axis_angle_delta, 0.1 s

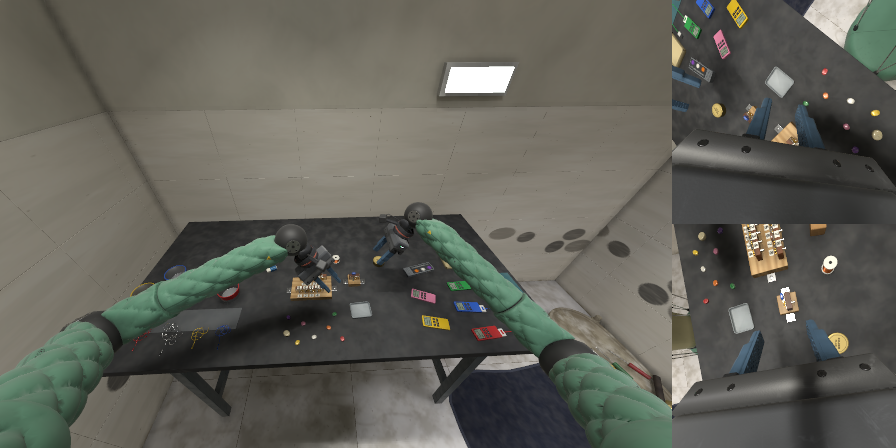R 742 -157 165, -3 52 -85, 100 5 0, 60. L 597 15 181, -6 -53 -84, -50 75 -44, 34. Camera 150 -1 771, 79 0 -61, 1 -100 0

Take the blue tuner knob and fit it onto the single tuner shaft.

right position: 0.1 -0.3 0.1; rotation: 0.13 0.84 0.52 0.2
left position: 0.0 0.0 0.0; rotation: -0.84 0.27 -0.47 0.1
